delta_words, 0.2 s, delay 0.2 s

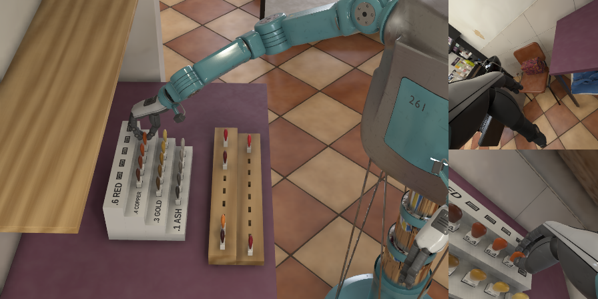R -222 1105 1276, -10 99 3, -98 -11 15, 8, tips 15 36 124, 24 58 125, 6 59 125. L 393 978 740, 0 100 0, 72 0 69, 96, tips 15 12 123, 21 -106 124, 4 -106 125. Base. Camera 1247, 0 67 74, 100 0 0

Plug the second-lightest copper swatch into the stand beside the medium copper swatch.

R right 18 up 36 near 20 ccw 1 open 7t500497500i500505500m500503500 L right 0 B500500500
